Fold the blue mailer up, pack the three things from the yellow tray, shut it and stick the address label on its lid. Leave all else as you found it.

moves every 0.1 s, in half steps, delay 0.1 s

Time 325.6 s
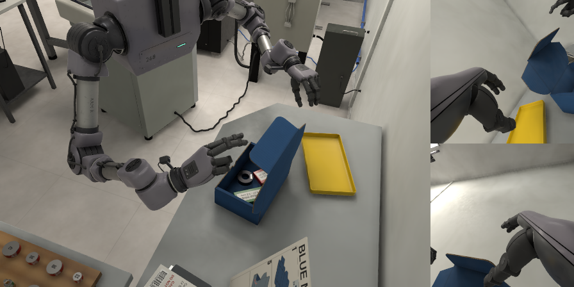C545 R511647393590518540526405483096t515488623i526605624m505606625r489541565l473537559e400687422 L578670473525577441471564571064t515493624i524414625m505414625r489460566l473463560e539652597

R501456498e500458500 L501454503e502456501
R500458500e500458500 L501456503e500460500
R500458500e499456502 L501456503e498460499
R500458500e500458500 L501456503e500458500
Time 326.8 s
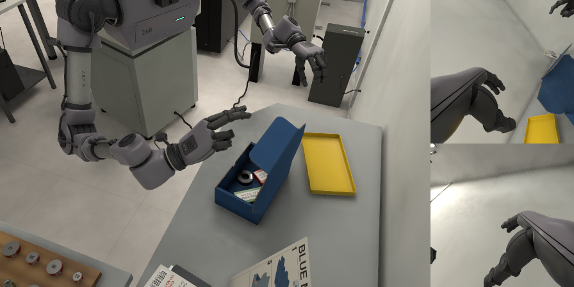C545 R511628393590518540526405483096t515488623i526605624m505606625r489541565l473537559e400665422 L579650473524577441471564571064t515493624i524414625m505414625r489460566l473463560e538631597

L500500500
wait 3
B496496506
B486487521
B476476539
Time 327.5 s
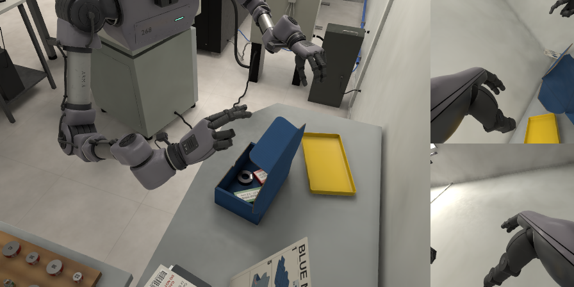C545 R512627394589518541526405484096t515488623i526605624m505606625r489541565l473537559e400665422 L578650475526577441470564570064t515493624i524414625m505414625r489460566l473463560e537631597

B468467552
B463463559
B463463560
B468467553
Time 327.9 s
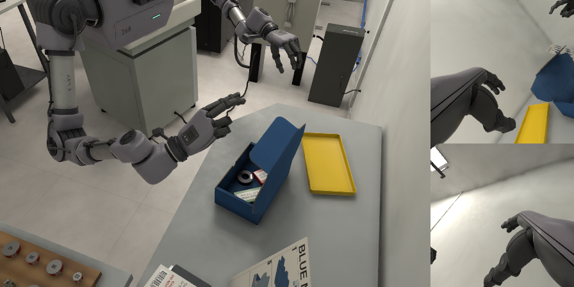C545 R508628406581518555529405488096t515488623i526605624m505606625r489541565l473537559e394665416 L560650497534577446459564565064t515493624i524414625m505414625r489460566l473463560e504631610

B476475540
B486486522
hold
hold
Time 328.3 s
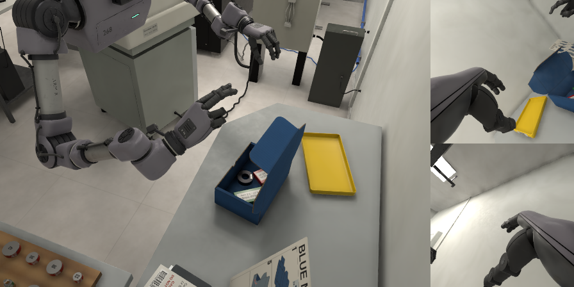C545 R504628413575518563530405491096t515488623i526605624m505606625r489541565l473537559e390665410 L546650509540577450452564560064t515493624i524414625m505414625r489460566l473463560e474631616

hold
hold
hold
hold
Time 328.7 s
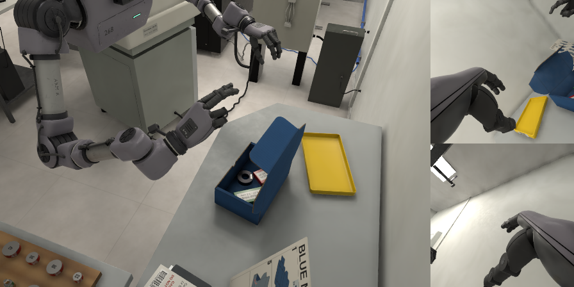C545 R505628413576518563530405491096t515488623i526605624m505606625r489541565l473537559e390665410 L547650508540577450452564560064t515493624i524414625m505414625r489460566l473463560e474631616

hold
hold
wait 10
R501504494499502502500 L506500501500498500500
R505520466496512507500 L537506511499488497500t500504500i500496500m500496500
